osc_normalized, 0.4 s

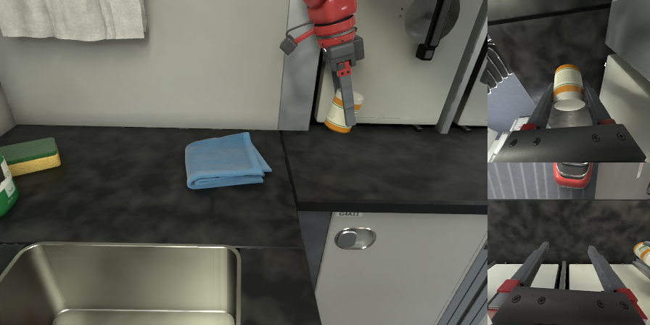R 617 4 177, 0 0 -100, 0 100 0, 80. L 651 257 84, 0 -30 -95, 100 6 -2, 51. Camera 58 408 324, 85 6 -53, 9 -100 3

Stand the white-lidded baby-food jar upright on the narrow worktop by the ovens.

[0.000, -0.002, 0.000, 0.000, 0.000, 0.000, -1.00, 0.025, -0.205, -0.206, -0.178, -0.009, -0.056, -0.02]
